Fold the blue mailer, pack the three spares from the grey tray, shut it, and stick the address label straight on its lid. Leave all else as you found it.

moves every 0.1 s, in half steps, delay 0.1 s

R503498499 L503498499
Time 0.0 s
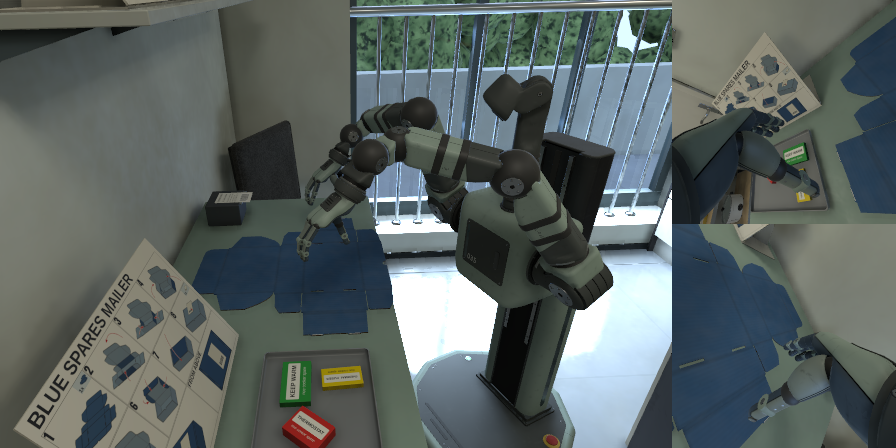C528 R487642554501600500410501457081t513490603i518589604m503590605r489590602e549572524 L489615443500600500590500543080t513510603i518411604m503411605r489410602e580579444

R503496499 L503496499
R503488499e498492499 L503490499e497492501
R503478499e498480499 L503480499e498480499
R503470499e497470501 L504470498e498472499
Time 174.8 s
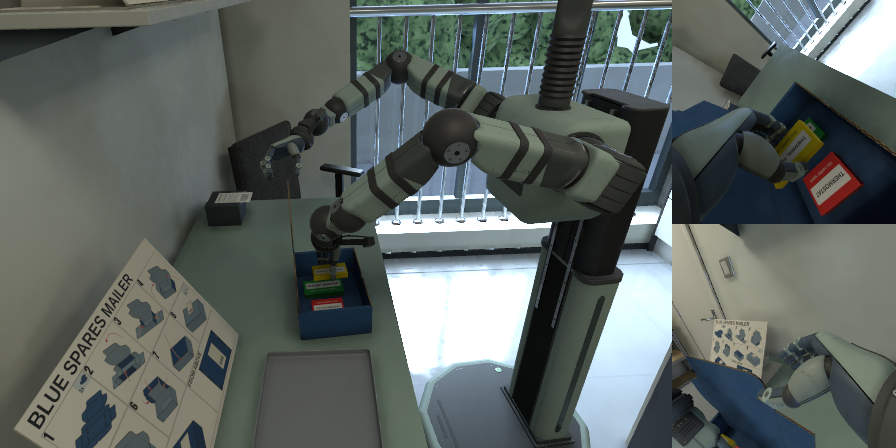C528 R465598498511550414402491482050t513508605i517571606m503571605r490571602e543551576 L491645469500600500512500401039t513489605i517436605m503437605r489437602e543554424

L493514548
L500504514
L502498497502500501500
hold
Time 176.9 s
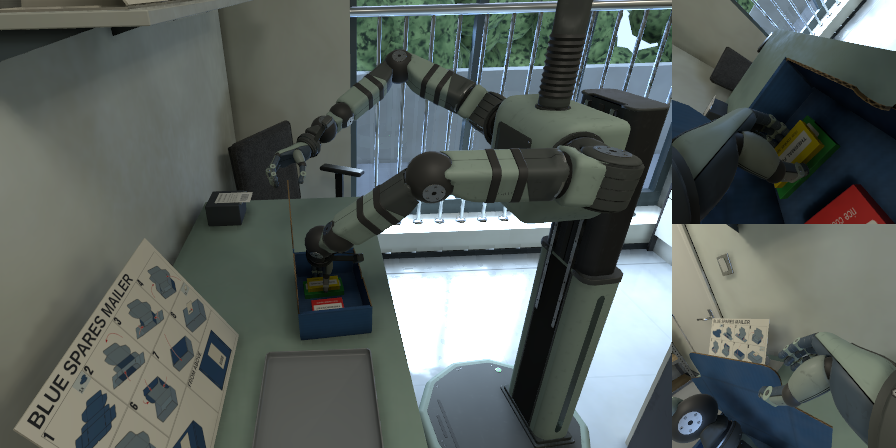C528 R469601491507550413401491487043t513512605i517569606m503567605r490567602e542551574 L487664480500600500513500401042t512490605i518436606m504436606r490436602e539575432

R501506487t500504500i500495500m500495500r500495500 L501458498t500501500i500499500m500499500r500499500
R503498499t500504500i500495500m500495500r500495500 L503426499t500503500i500497500m500497500r500497500
Rt500504500i500494500m500495500r500495500 L506404494t500505500i500494500m500494500r500494500
Rt500504500i500493500m500495500r500495500 L516414465496500500500t500503500
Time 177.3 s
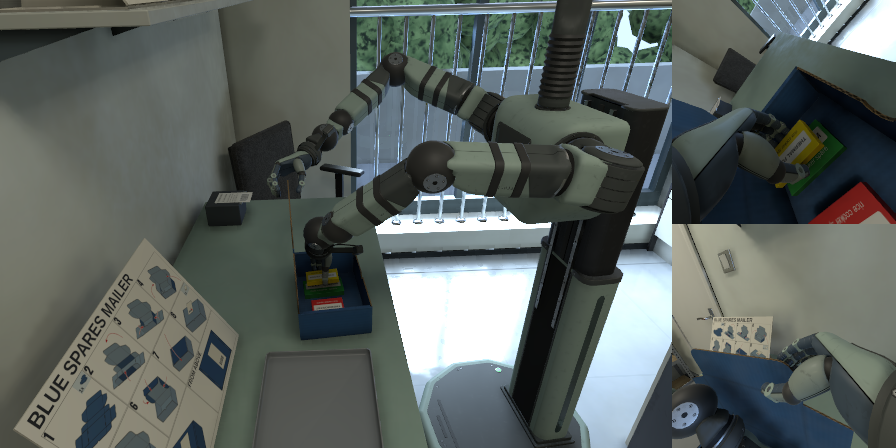C528 R469604487506549413401491488034t513516605i517564606m503561605r490562602e540552572 L486656480500600500513500401045t512492605i518434606m504434606r490434602e540567432

Rt499504500i500493500m500495500r500494500 L526438431491500499500t501500500
Rt499504500i501493500m500495500r500494500 L533466405489500498500t501498500e519442455
Rt500505500i501493500m500495500r500494500 L537486395488500497500i499500500e518456454
Rt500505500i500493500m500495500r500494500 L537496391485500497500
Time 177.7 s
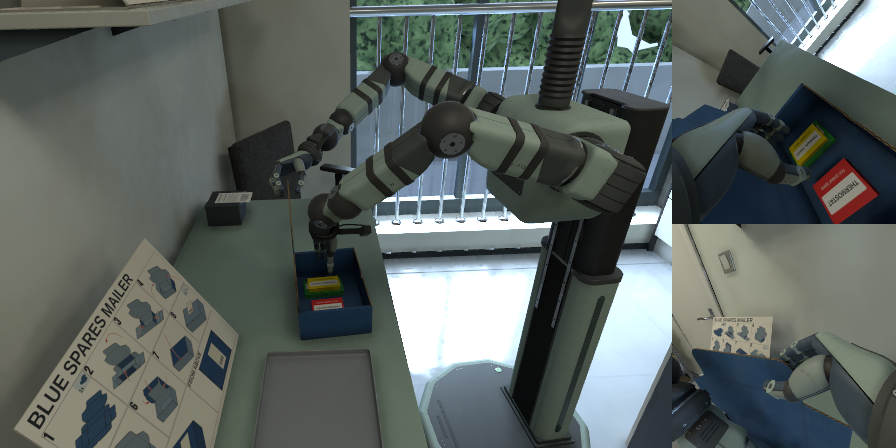C528 R469604487506549413401491488023t513520605i517556606m503556605r490555602e540552572 L491642468500600495513495401052t512494605i518429606m504429606r490429602e544551425

Rt500505500i500493500m500495500r500494500 L538496394485500497500
Rt500505500i500493499m500495500r500494500 L538494394487500499500
Rt500505500i500493499m500495500r500494500 L536498397487500499500
Rt500506500i500494500m500495500r500494500 L528518423489500498500
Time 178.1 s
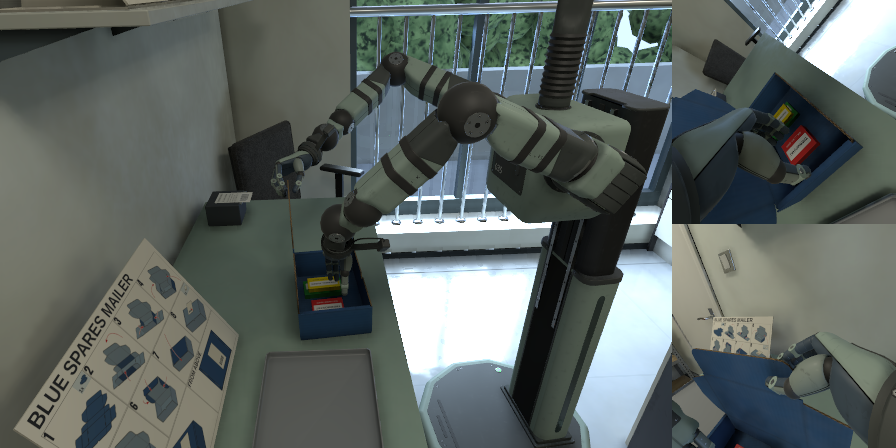C528 R469604487506549413401491488010t513526605i518548606m503550605r490548603e540552572 L499642445502599485513485402051t513493605i517429606m504429606r490429602e549542418

Rt500506500m500495500 L519538453
Rt500506500i500497500m500495500 L509544475
R503500499501500503500t500506498i499496498m500499499r500497499 L504534491497500501500
R506500499498500525500t501517493i499489495m500497497r500496499 L503518499
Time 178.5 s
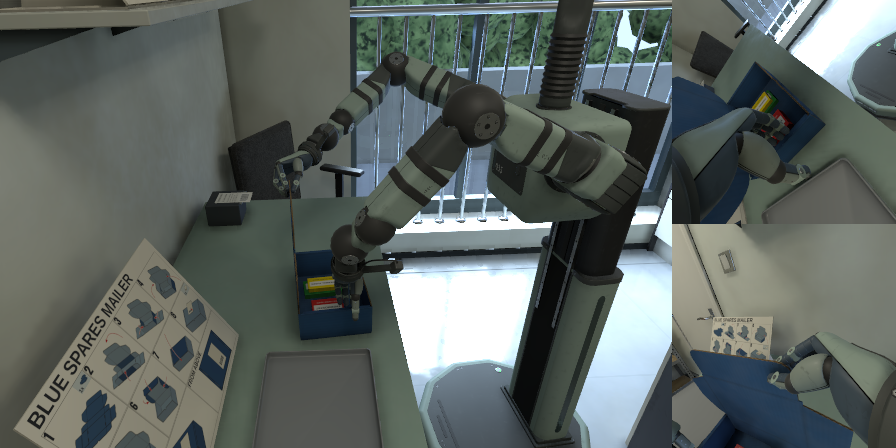C528 R469604487506549413401491488001t513531605i518544606m503544605r490543603e540552572 L503648432503598480513480403051t513493605i517429606m504429606r490429602e548544414

R508504498493500548500t503527486i498483492m501494496 L504516498498500499500m499499500
R507504500490500560500t504529484i498481490m501493496r501496498e490560512 Li500498500
R507506500490500563500i497479490r501496498 Lm499498500
R507506500492500564500t502526486i497477489 Li501496500
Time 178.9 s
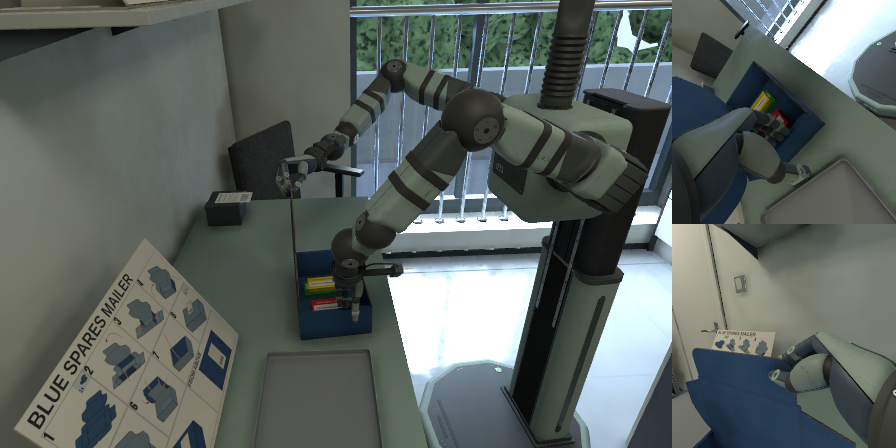C528 R470604487493545411408462489000t514534604i518545606m504542604r490539602e539559574 L503649433502598481512481403049t513493605i517432605m503431605r490429602e548545414

R510508499492498564500t500526486 Lm500497501
R510512499490498563500i497476488m500496498
R513518499490498563500 L503514495i501495501m500497501
R517526499492498564500t498526486i498478489m500498499e488606466
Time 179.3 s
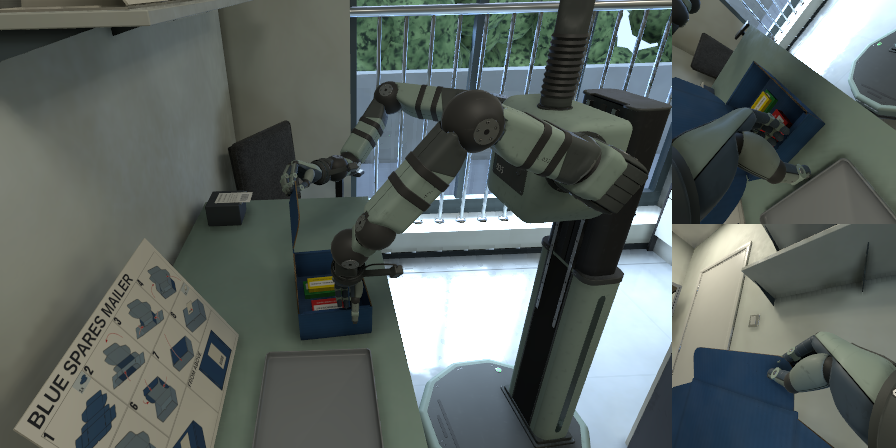C528 R471605487476531408435425492000t517534604i518546606m504540603r490536600e535574571 L503649433502598481512481403049t513493605i518431605m504430605r490429602e548545414

R523536498492498564500e502622468 Lm499496501
R520544499492500564500t497525487i497475488e512636455 Li500495501
R517550499492500559500i498474487m500495498e520638439
R511546498494500542500t497523488r501497499e525614440 Li500495500
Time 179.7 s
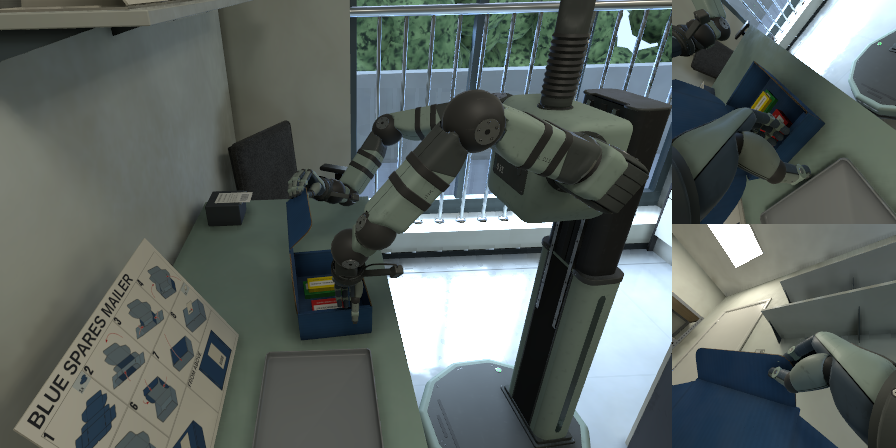C528 R475609488467511406476403497000t516536603i517547607m504543604r490538601e534597564 L503649433502598481513481403051t513493605i518430605m503429605r490429602e548545414

R503538495498500525500e525586447
R500530496499500516500i498477488m500493496r502492496e520568446
R499528494499498516500e524560434 Li500495500
R499526494499498513500i498479489r501490494e524558423
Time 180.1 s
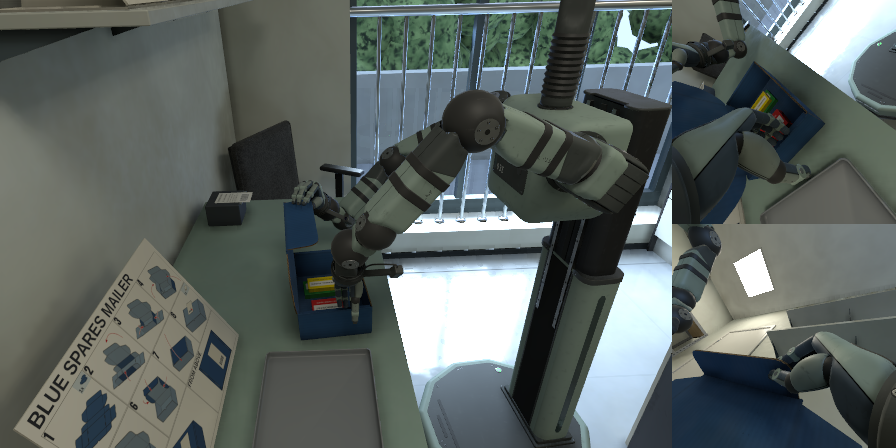C528 R477615488465499406501400501000t514534604i518544606m504544605r490543603e539615553 L503649433502598482512482403051t513493605i518430605m503429605r490429602e548545414

Re515532450 Li501494500m500498501
R500510496502498489500e498494518
R502502497503498481500i498482491m500493497r504487493e487466561 Lm500499501
R504502500504500476500
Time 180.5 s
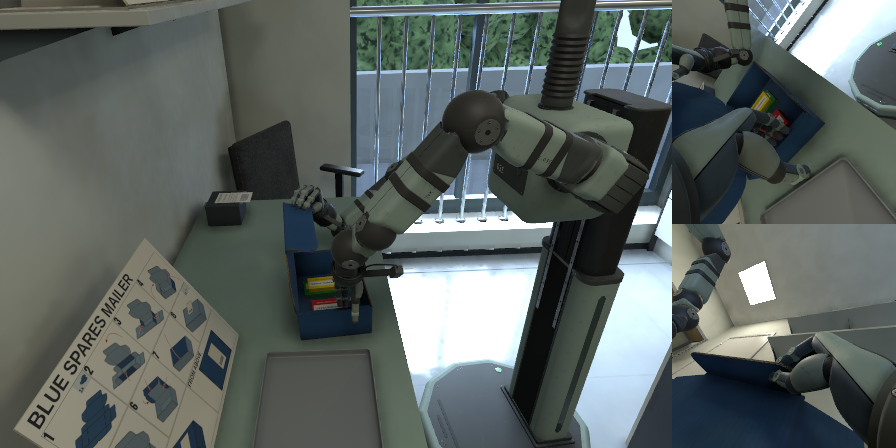C528 R477617488465496407507400502000t512533604i518542605m504544604r487544603e542621546 L503649433502598482512482402051t513493605i518429605m503428605r490429602e548545414

R503500499504500476500 Li500494500
R501496498504498476500r499489494 Lm500499501
R501494498505498477500
R501492498505498474500
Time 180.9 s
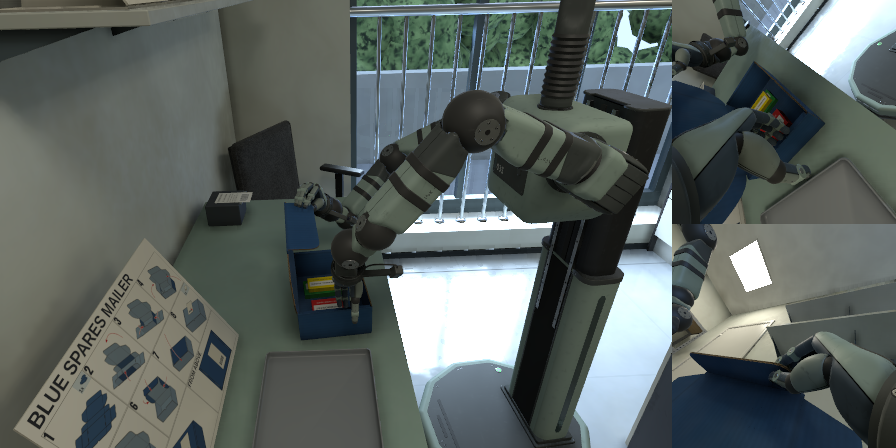C528 R477616488465502407492400500000t512533604i518542605m504544605r493545603e539612559 L503649433502598482512482402051t513493605i518430605m503428605r490429602e548545414

R498482499507498457500 Lm500500501
R494474498509500439500
R498478499508500448500
R500490500504500472500
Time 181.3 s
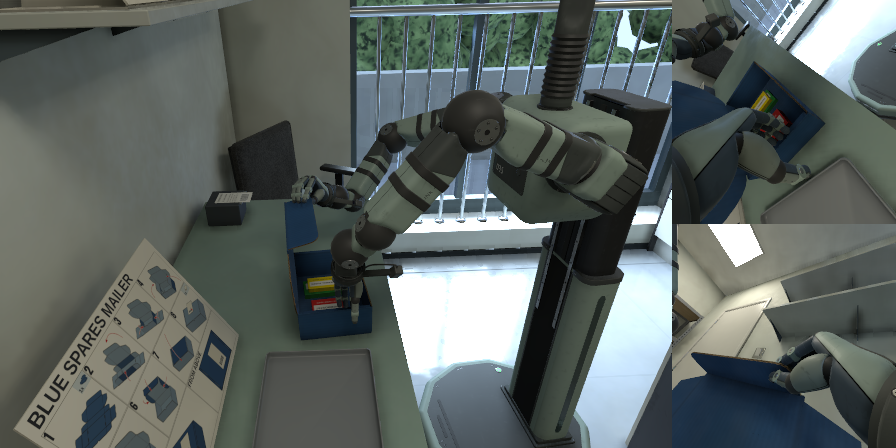C528 R477612488468516407464407496000t512533604i518542605m504544605r491544602e539598572 L502649433502598482512482402051t513493605i518430605m504428605r490429602e548545414

R500500500t502526486r501489494
Li499493500
Rt502525488i498484492m500494497r500491495 Lt500501500i499495500
R498500499502500489500t500513496i499492497m500497499r500495497 Lt500497500i500501500m500504500r500503500
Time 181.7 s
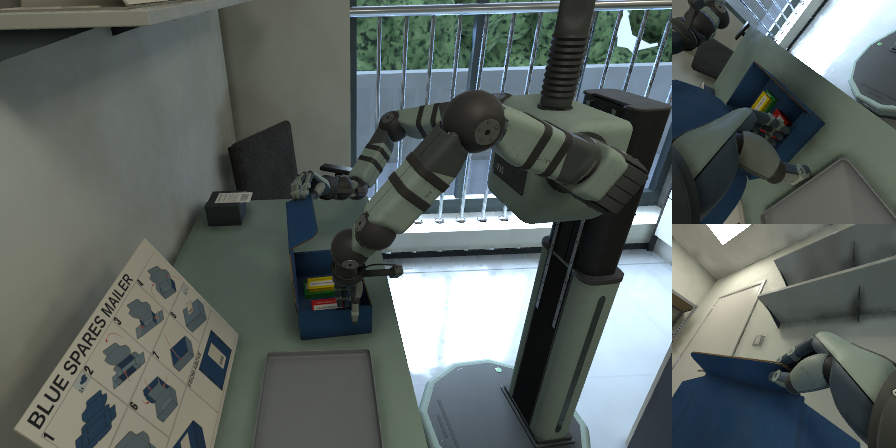C528 R477610488470521407454412495000t512533604i518542605m504543605r491544602e540594575 L503649433502598482512482402051t513493605i518430605m503428605r490429602e548545414

R496494500502500478500t499500500i501500500m500501500r499500500 L504514498t500496500i500502500m500501500
R496492500502500478500i500501500r500501500 Lt501486499i500508500m500504500
Rt500500499i500501500m500501500r500501500 Lt501475495i499514498m500507499
R502498501t500500499i499501500m500501500 L504514493t502476494i499515498m500508499
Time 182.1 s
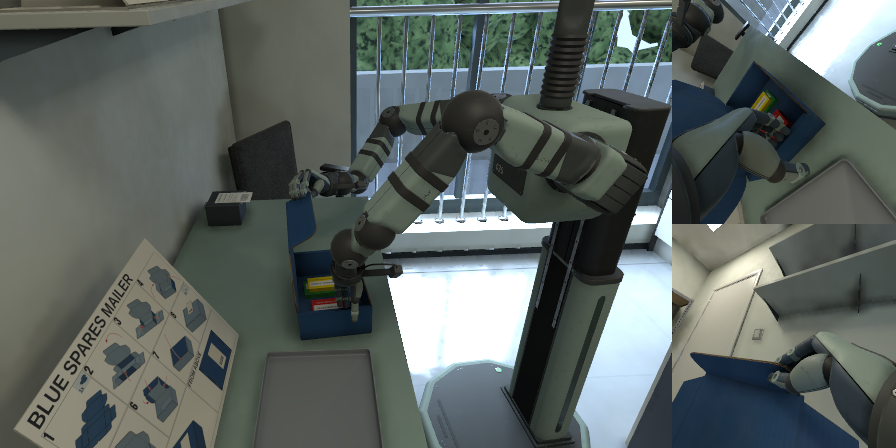C528 R476609488472526407444417494001t512531605i519544606m504545605r490545603e540590578 L502649433502598482512481402044t513489605i518432605m503431605r490432602e548545414

R503498507t500499500i500501500m500501500r501501500 Lt499508500i500499500m500500501
R511490526t500495500i500506499m500505500r501504500 Lt499517503m500496502
R521480559t500492500i500512499m500509500r500510499 Lm500494502
R523478579498500492500t500489500i500515500m499511500r499508499 L503486495498498496500m500494502r499501500
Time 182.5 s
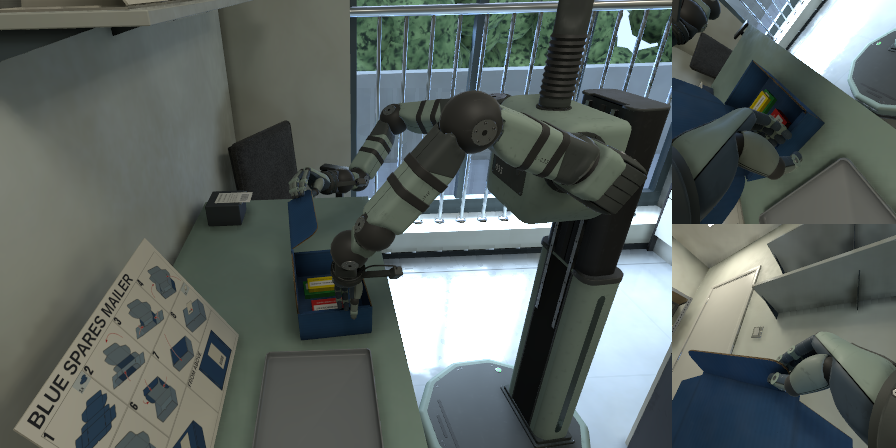C528 R477609491472526408443418494004t512530604i518546606m504547605r491547603e542589580 L502650433502598481512481403031t513480603i517437605m504437604r490431602e548545414

R514486585496500476500t500489500i500513500m499512500r499509500 L502454494502494494500i500495501m500494501
R500496574493500462500t500488500i500511500m499512500r499509500 L497440486513484487500i500498500m500497500
R489508557490502449500t500490500i500509500m500511500r499510500 L494450472529472478500m500501499
R480516542489504443500r499510500 L490466460537464472500
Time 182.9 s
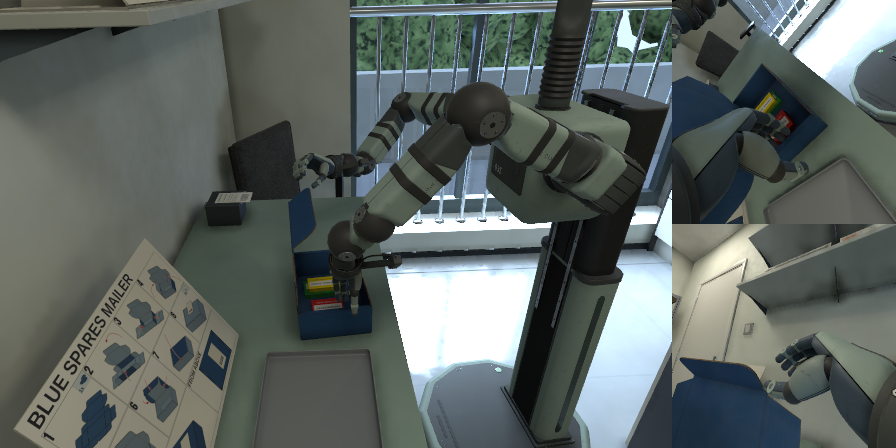C528 R479606508477528407431428496031t512518604i518561605m503560605r490558602e552583592 L502642431508599485517484403045t513489605i518432605m503430606r489432602e550542411

R475518539489504440500 L487474454540460468500
R476520541489502440500r500504500 L488478459540460468500
R478520545490504439500 L488478466539458473500
R476530537489504443500 L488480471537454476500
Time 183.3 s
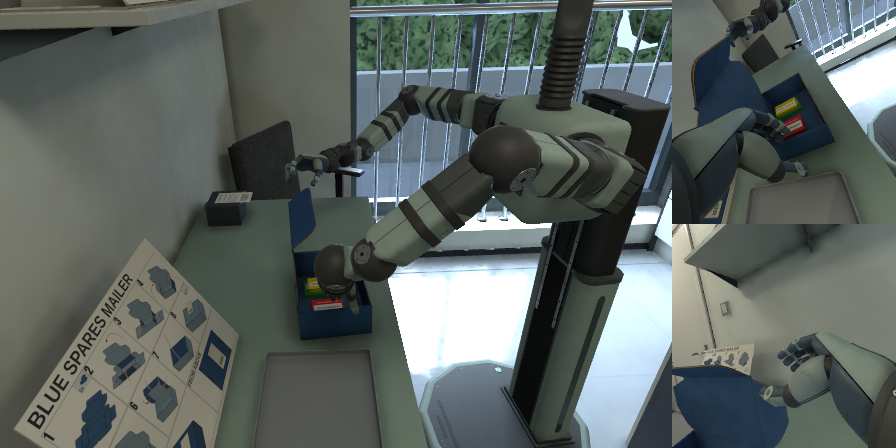C528 R474610517487528405407464502044t512511604i518568606m504568605r489567602e557579596 L500636424529594518542504409044t513489605i518432605m504432605r489432602e554554391

R470542521491504451500 L486482477535450480500
R471552498495502468500 L483486482535450482500
R474552481497500486500 L484488485535448482500
R484538480499500497500 L485488483535448482500
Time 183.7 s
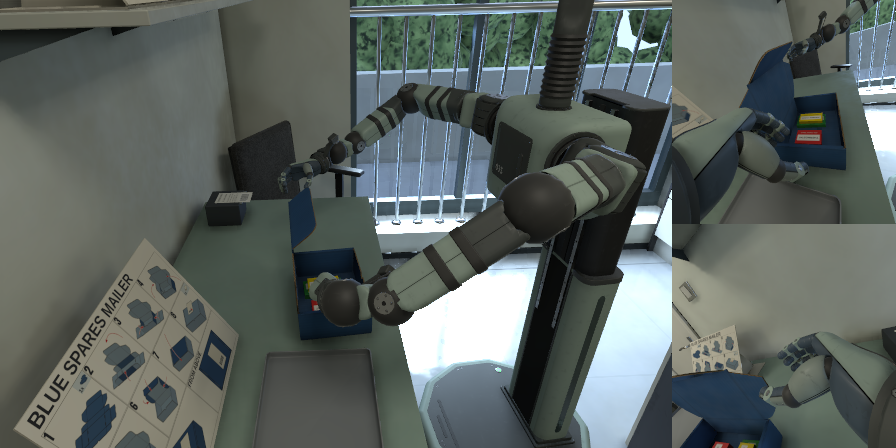C528 R468619522495526404400499505044t512511604i518568606m504568605r489568602e554578594 L497631420530579553573517433044t513489605i518432605m504432605r489432602e562565378

L485486486535448482500
L487484487534450484500
R504498500 L489484488534450484500
L489486488534448484500
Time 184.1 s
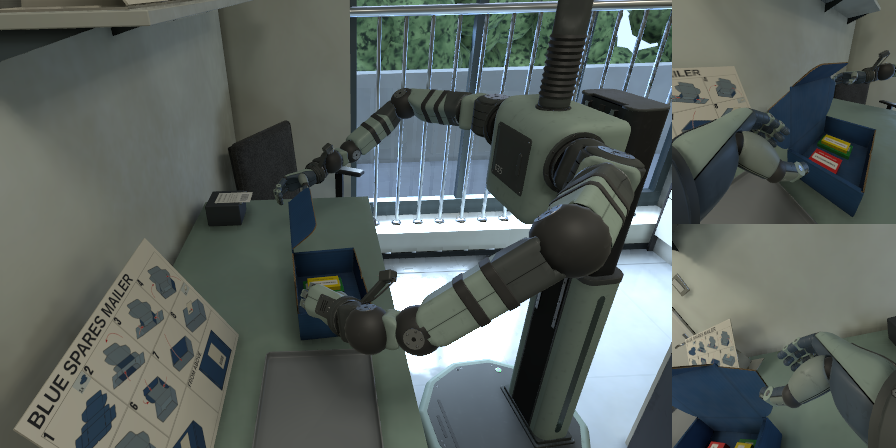C528 R466624519495525403400500505044t512511604i518568606m504568605r489568602e550580591 L493628417514559580594519470044t513489605i518432605m504432605r489432602e571571369

L486488489535448482500
L483488489534450481500
L477488488533452483500
L464490489525462487500
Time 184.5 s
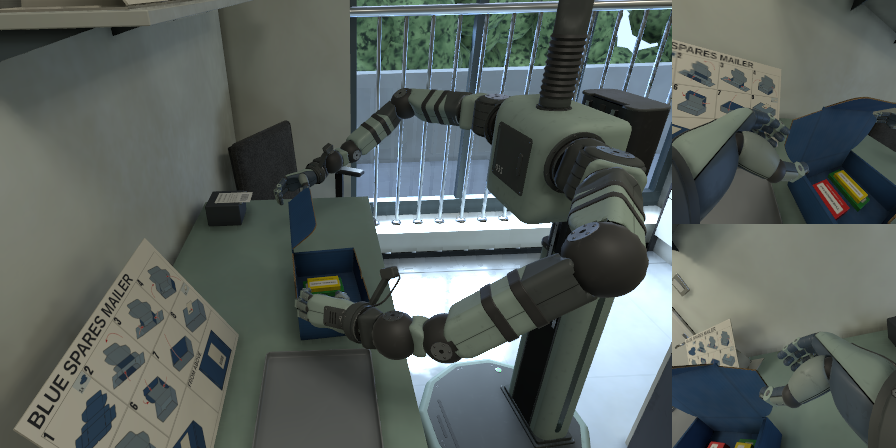C528 R466624519495526403400500505044t512511604i518568606m504568605r489568602e550580591 L488625415487536592599508511044t513489605i518432605m504432605r489432602e578574364

L449494491513478494500
L454496497
L478500500
L497498501500500500500
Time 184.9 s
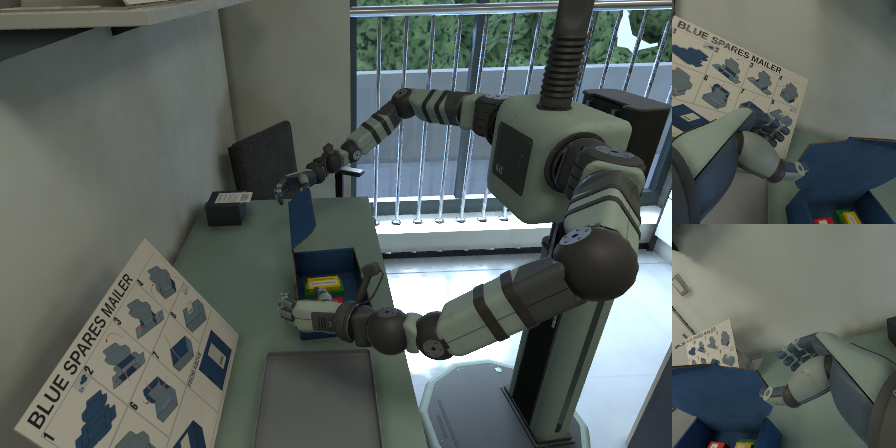C528 R466624519495526403400500505044t512511604i518568606m504568605r489568602e550580590 L478623413471526592595500530044t513489605i518432605m504432605r489432602e575577366

hold
L506498499
hold
hold
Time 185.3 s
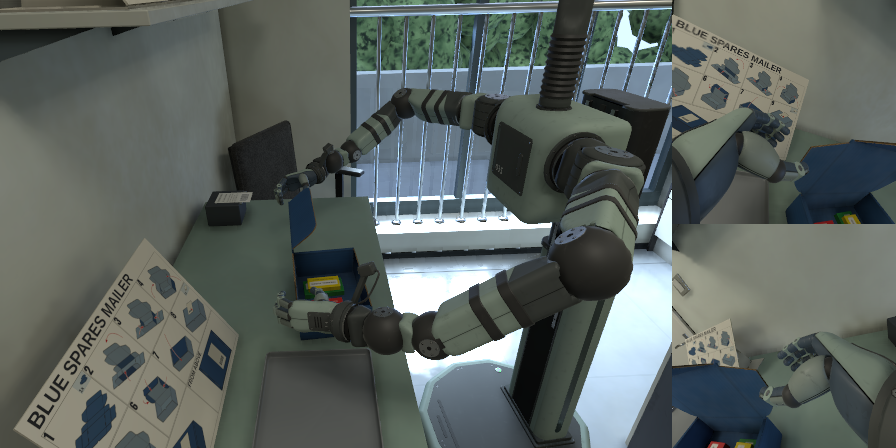C528 R466624519495526403400500505044t512511604i518568606m504568605r489568602e550580591 L478623413471526592595500530044t513489605i518432605m504432605r489432602e575577366

L503502499
hold
hold
hold
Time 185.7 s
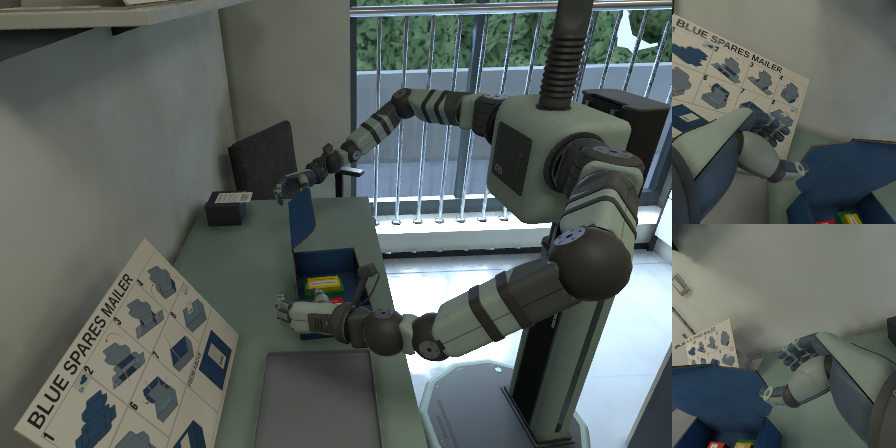C528 R466624519495526403400500505044t512511604i518568606m504568605r489568602e550580591 L478623413471526592595500530044t513489605i518432605m504432605r489432602e575577366

hold
Le485490509
Le476480515
Le470474521
Le470474524
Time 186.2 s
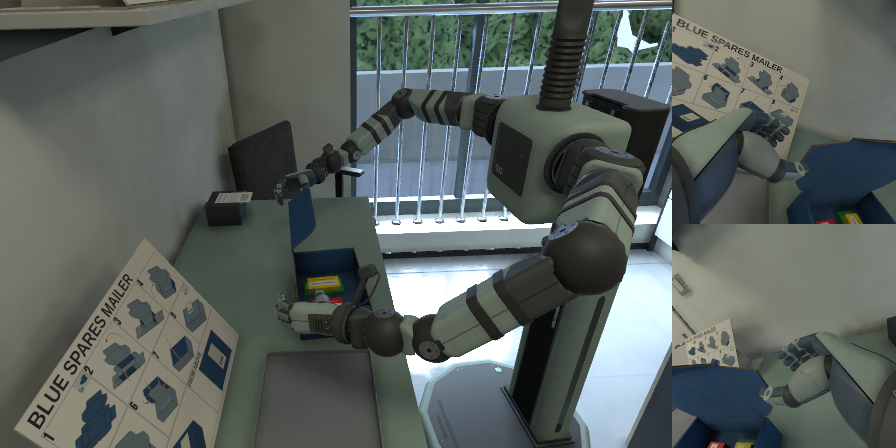C528 R466624519495526403400500505044t512511604i518568606m504568605r489568602e550581591 L478623413471526592595500530044t513489605i518432605m504432605r489432602e573575368

Le466478526
Le467480529
L503498499e467484529
Le467484533
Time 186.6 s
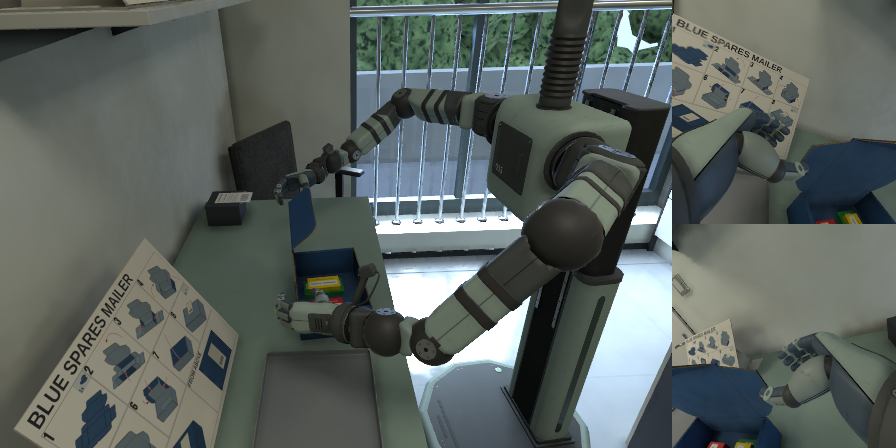C528 R466624519495526403400500505044t512511604i518568606m504568605r489568602e550580590 L478623413471526592596500530044t513489605i518432605m504432605r489432602e567569373

Le464486537
Le466490538
Le468496534
Rt500501500i499499500m500499500r500499500 Lt500499500i500501500r500501500e467496540
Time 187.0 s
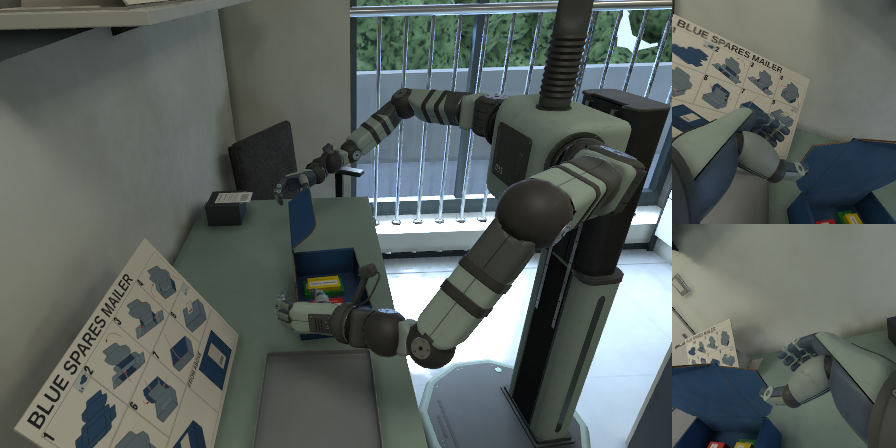C528 R466624519495526403400500505044t512511604i518568606m504568605r489568602e550581591 L478623413472526592596500530044t513489605i518432605m504432605r489432602e560565380

R504502486t500505500i499495500m500496500r500496500 L500502514t500496500i500504500m500504500r500504500
R506508466t500506500m500495500r500495500 L499506535t500495500i500505500m500505500r500505500
R506510454i500495500m500495500r500495500 L496508543t500495500r500505500
R503510452t500504500i500494500m500495500r500495500 L493510543t500495500i500505500m500505500r500505500
